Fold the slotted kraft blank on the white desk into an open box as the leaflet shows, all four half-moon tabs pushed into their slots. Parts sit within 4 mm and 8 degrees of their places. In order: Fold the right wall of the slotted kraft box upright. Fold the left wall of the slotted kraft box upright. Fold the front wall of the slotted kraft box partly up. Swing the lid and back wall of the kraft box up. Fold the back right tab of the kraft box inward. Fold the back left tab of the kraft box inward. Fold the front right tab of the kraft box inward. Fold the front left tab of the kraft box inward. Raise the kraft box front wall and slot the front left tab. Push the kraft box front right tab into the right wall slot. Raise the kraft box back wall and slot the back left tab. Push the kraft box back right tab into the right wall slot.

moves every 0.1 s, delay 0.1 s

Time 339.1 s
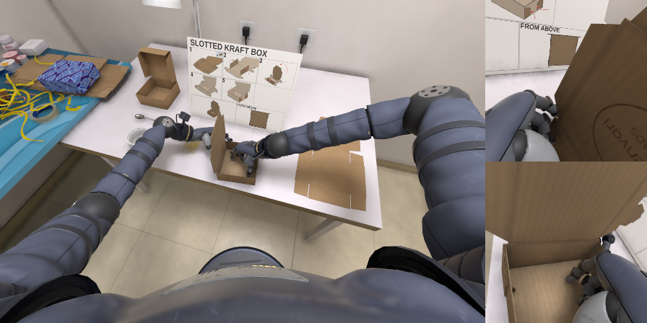C558 R497653341481597485435500576053t516499624i515591626m507543573r490540565l479539558e589563317 L483647354566556450450483415053t514499625i515405625m506457574r490459566l479461560e414609282 E495558

Lt501500500i500504501
Lt501496501i501509501m500500499r500500499l500500499
L500501501t501494501i501510501m500500497r500500498l501500498
R502509498t499500500m500500501l500500501 L494499508t501497501i501508501m500500498
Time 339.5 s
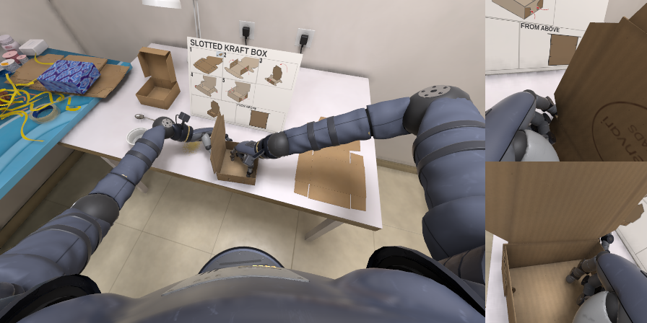C558 R497653340481597485435500576053t516499624i516591626m507543573r490540565l479539558e589563317 L482647354566556450451483415052t514498624i515405625m506456574r490460565l478461559e414609282 E495558

R502506499t499499500i500505499 L487496514t501501500i500503501m500500501r501500500l501500500
R502494499t499498500r500500501 L475489513t500506500i499498500r500500502l500500501
R501478499i500505500 L467482506i500495499
R500458500i499502500e505465502 L466477498r500500501l500500501
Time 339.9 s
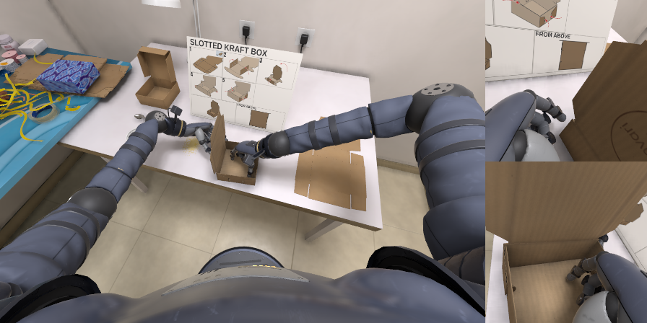C558 R498651339482597484435501576056t515498624i516595625m507543574r490540566l479539559e589562316 L475643357566556450450482415052t515499625i515407626m506457574r490460566l479461559e413606284 E495558

R501449498501500501500e508457500 L467476492
R511452495503502503500 L469476488
R523461492504503506500 L470475486
R534471488505504507500 L472475485
